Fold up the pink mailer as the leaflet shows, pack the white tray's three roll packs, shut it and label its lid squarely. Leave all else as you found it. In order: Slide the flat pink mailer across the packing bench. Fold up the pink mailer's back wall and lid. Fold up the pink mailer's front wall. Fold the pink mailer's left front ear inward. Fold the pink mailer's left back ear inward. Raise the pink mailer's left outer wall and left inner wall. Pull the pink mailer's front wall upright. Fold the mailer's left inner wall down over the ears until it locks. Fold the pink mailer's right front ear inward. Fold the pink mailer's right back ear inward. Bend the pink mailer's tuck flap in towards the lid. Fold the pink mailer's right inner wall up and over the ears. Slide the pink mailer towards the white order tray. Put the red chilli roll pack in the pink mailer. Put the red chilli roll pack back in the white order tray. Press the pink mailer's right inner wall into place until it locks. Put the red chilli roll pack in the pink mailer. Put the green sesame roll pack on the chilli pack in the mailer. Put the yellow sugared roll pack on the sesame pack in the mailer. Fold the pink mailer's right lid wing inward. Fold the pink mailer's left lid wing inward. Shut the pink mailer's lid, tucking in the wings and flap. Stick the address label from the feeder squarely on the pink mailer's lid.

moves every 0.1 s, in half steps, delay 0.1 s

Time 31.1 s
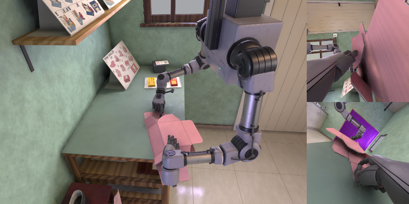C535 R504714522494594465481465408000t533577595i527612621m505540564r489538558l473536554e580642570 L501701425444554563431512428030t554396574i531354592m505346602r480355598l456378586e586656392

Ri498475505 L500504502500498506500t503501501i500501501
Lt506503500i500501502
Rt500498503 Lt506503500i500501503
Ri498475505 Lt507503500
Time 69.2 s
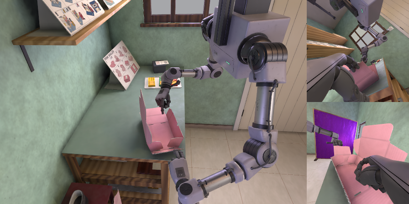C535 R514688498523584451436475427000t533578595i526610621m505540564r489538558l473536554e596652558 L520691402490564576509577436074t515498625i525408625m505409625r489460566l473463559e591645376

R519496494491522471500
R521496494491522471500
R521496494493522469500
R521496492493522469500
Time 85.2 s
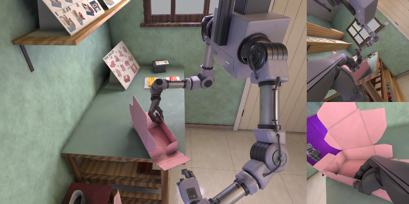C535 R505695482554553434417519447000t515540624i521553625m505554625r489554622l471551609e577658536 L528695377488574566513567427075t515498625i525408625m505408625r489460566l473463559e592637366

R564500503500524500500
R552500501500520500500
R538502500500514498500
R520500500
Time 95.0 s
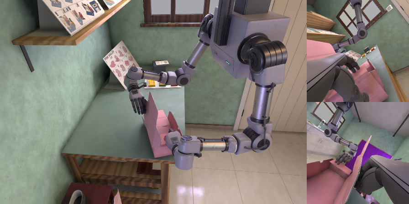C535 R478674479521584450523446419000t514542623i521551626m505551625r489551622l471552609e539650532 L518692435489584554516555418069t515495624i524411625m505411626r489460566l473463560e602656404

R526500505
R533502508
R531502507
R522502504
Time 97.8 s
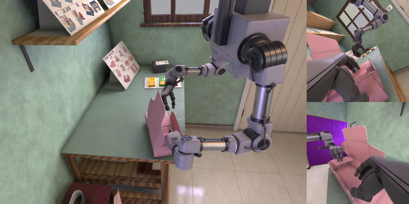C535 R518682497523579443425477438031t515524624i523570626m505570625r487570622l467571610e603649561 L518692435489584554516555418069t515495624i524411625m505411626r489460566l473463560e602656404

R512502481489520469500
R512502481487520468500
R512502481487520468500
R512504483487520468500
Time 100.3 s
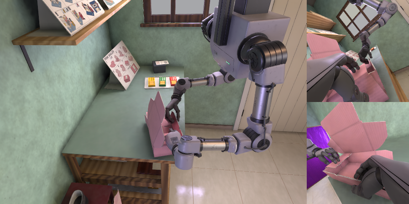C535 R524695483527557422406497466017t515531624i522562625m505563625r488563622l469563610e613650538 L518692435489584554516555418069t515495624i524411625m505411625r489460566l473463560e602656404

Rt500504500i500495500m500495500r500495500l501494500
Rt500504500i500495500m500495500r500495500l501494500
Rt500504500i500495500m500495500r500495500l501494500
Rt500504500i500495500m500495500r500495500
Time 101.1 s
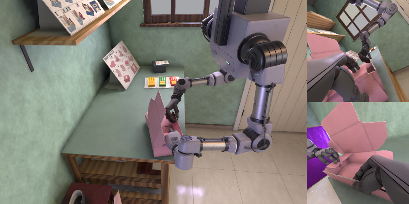C535 R524695483526557422406497466001t515537625i521553626m505554625r489553623l471552610e613650538 L518692435489584554516555418069t515495624i524411625m505411626r489460566l473463560e602656404

Rt503527487i499487494r501494497
R500502502500500498500m500492497l500497499
R494500501503500488500 Lm500502500
R486500499504500476500i499486494
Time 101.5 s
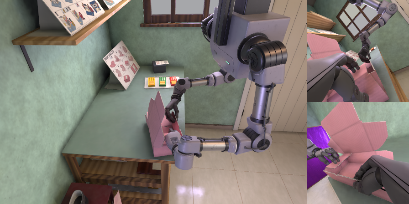C535 R524695483527557422406498466000t515540624i521552625m505553625r489553622l471550610e612650538 L518692435489584554516555418069t515495624i524411625m505411625r489460566l473463560e602656404

R482500498505500470500t504526488
R482502498505500470500
R488502499504500480500
hold
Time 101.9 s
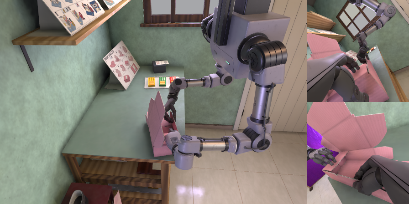C535 R521695482537553424407517466000t515539624i521552625m505553625r489552622l472549609e607653535 L518692435489584554516555418069t515495624i524411625m505412625r489460566l473463560e602656404

R500500500 Lm500502501
hold
hold
hold
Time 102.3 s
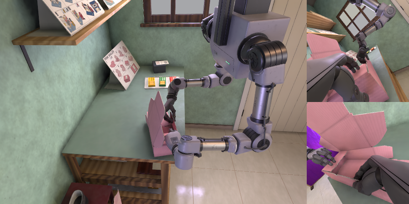C535 R521695482538553424408518466000t515539624i521552625m505553625r489552622l472549609e605653535 L518692435489584554516555418069t515495624i524411625m505411626r489460566l473463560e602656404

R502500500500500502500t505531484i499485493m500492496r500494497l499499500 L500504500498502500500t500496500i500505501m500501500
R504500500500500504500t505532483l499499500 L500506502498504500500t500495500i499506500m500500499
R504500500500500504500i499484492m500491495l499499500 L500508502498504500500t500495500i499506500
Rl499499500 L500508502498506500500t500495500i500499500
Rl499499500 L500508500498506500500t499500500i500501500
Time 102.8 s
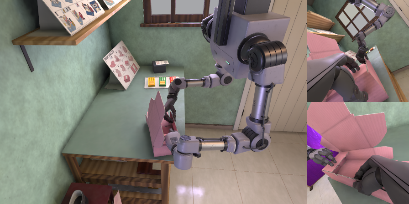C535 R521695482537554424407516466000t515540624i521552625m505553625r489552622l472549609e606653535 L518693436490584553515554417062t515491624i524415625m505412625r489460566l473463560e601657405

Rl499500500 L500508502498506500500t500494500i500505500m500504500r500500499l500500499
L502508500496502498500t500495500i499507500r500500498l500500498
Rl499500500 L502506500492500497500t500494500m500504500r500500497
L502506500490500499500t500494500i500506500m500503500l500499498
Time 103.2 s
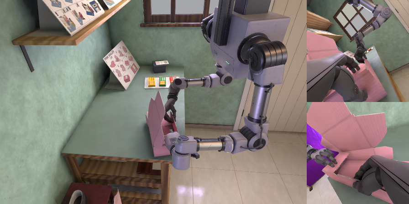C535 R521695482536554424407515466000t515539624i521552625m505552625r489552622l471549609e606653535 L518694436493585552512553416058t515488624i524415625m505414625r489460565l473463559e599657406

Ri499484493l500499499 L502506500490500499500t501494500i500506500m500503500
L502506498490500499500m500503500
L502506498490500499500i500507500m500504500
L502506498488500499500t500495500
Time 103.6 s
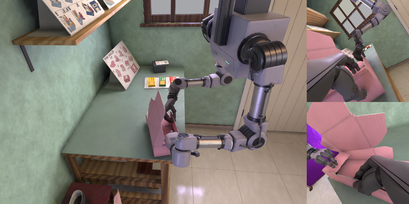C535 R521695482536554424407515466000t515539624i521552625m505552625r489552622l472549609e606653535 L518695435493589546513547412052t515484624i524417625m505416625r489460563l473462557e599657408

Rt504525489i499488495m500494497r500496498 L502504498488500497500t500496499i500507499m500504499
Rt501509497i500496498m500498499r500499499 L500502498486500497500t500495499i500507499
Rt500499500i500501500m500501500r500501500l500501500 L500502498486500499500m500503500
L500502500486502499500t501495499m500503500
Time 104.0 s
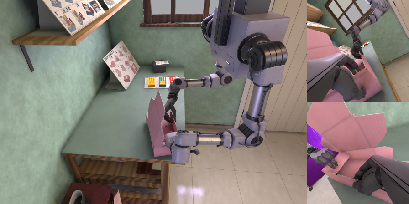C535 R521695482536554424407515466000t515539624i521552625m505553625r489552622l472549609e606653535 L519696434495592538514539409046t515482624i523421625m505420624r489460563l473462557e599658412

Ri500501500m500501500r500501500l500501500 L500504498486502499500i500505500r500499499
Rt500500499i500501500r500501500l500502500 L500504498486500499500t501495500
Rt500498500i500503500m500503500r500503500l499503500 L500504498484500498500t500496500i500506500m500502500
Rt500494500i501508500m500507500r499508500l499505500 L500504498482500498500m500503500
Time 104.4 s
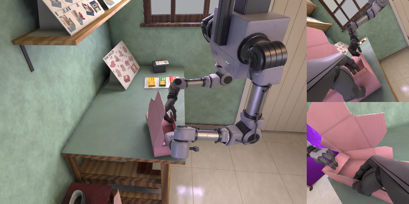C535 R521695482537554424407516466003t515537624i521554625m505554625r489554622l471550609e606653535 L519697434496595529513530405041t515478624i523422625m505422625r489459562l473462557e598658416

Rr499508500l498507500 L500504496482500498500t500497500i500506500m500504500
Rt500497500i500504500l499506500 L503502494484500496500t500497500i500506500
Ri500501500l498508501 L503500492486500497500t500496500m500503500
L501500494490500499500t500496499i500505499
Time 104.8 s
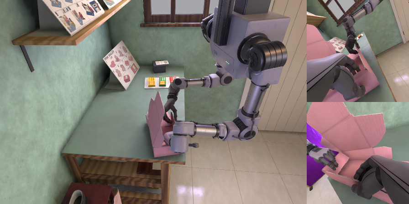C535 R521695482537554424407516466015t515531624i522561625m505561625r488562622l470557609e606653535 L519697433497598518514518403036t515476624i523426626m505425625r489459562l473462557e596658423

L500502498t501495499i500505499m500503500
Lt501493499i500506499
hold
Lt501492498m500503499l500500499
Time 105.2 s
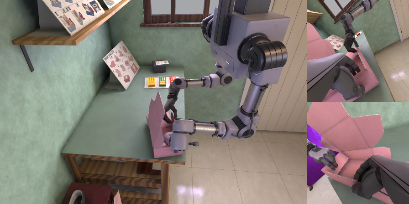C535 R521695482537554424407516466015t515531624i522561625m505561625r488562622l469563610e606653535 L519697432498599514514514402033t515475624i523428625m505427625r489459562l473462557e596658425

Lt501491498i500506499m500504499
Lt501490498i500506499r500500499
Lt501489498i500507499m500503499l500500499
Lt501487497m500503499
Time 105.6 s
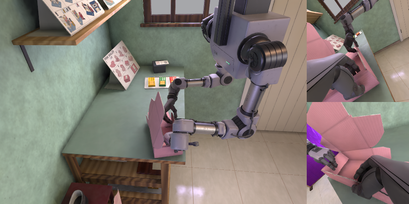C535 R521695482537554424407516466015t515531624i522561625m505561625r488562622l469563610e606653535 L519697432498599514514514402030t515474624i523430625m505429624r489459562l473462556e596658425

Lt501487497i500507499m500504499
Lt501487496i500508498m500505499r500500499
Lt501486496i500509498m500505499l500500499
Lt501485496i500509498m500504499
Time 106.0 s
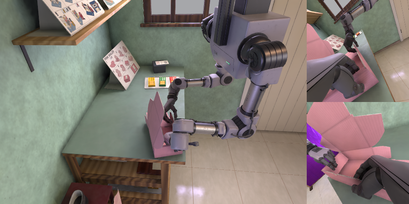C535 R521695482537554424407516466015t515531624i522561625m505561625r488562622l469563610e606653535 L519697432498599514514514402022t515470623i522433625m505433624r488458561l473462555e596658425

Lt501484495m500504499
Lt501483495i500508498m500504499r500500499
Lt501482494i500508498m500504499l500499499
Lt501481494i500509498m500504500
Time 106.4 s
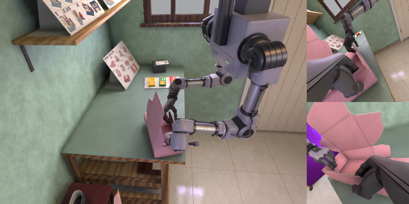C535 R521695482537554424407516466015t515531624i522561625m505562625r488562622l469563610e606653535 L519697432497599513514514402015t515467623i522437624m505437623r488458560l473462554e596658425

Lt501480493i500509498m500504500
Lt502479492i500509497m500504499r500501499
Lt502477491i500509497m500505498l500500499
Lt502476490i500509497m500505498
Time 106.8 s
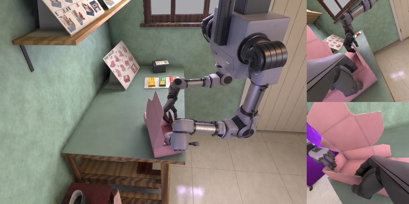C535 R521695482537554424407516466015t515531624i522562625m505562625r488562622l469563610e606653535 L519697432497599513513513402008t515465623i521442624m505441623r488457559l472461553e596658425

Lt502475489m500504499r500500499
Lt502474488i500509497m500504499
Lt503473488i499510497
L498502502t503474489m500505499r500501499l500499499
L498506500t502480492i500508497m500502499
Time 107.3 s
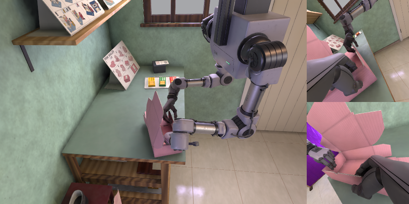C535 R521695482537554424407516466015t515531624i522562625m505562625r488562622l469563610e606653535 L519697432497599513513513402004t514463623i521443624m505443622r488457558l472461552e596658425

L500508500t501484494i500506498m500501500r500500498l500499499
L500512500t501487496i500504499m500499501
L500514500t501489496i500503499m500498501
Lt500490497i500502499
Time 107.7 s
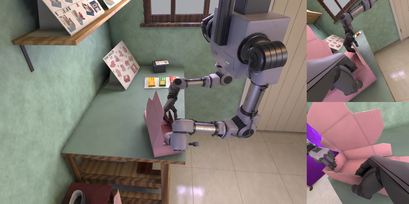C535 R521695482537554424407516466015t515531624i522562625m505562625r488562622l469563610e606653535 L519698432497599513513514402005t514463623i521443624m505443623r488456557l472460551e596658425

Lt499491497m500501499
Lt502491497i500503499
Lm500501500
Lt502486495i500505498m500502499r500501500
Lt503475489i499510496m500507496r500502501l500501501
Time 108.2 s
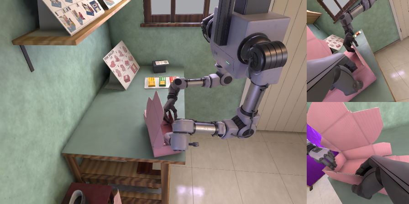C535 R521695482537554424407516466015t515531624i522562625m505562625r488562622l469563610e606653535 L519698432496599513513513402005t515463623i521443624m505443623r488456556l472460551e596658425

Lt504469485i499514495m500510495
Lr500501500l500500499
L500514502
Li499513494
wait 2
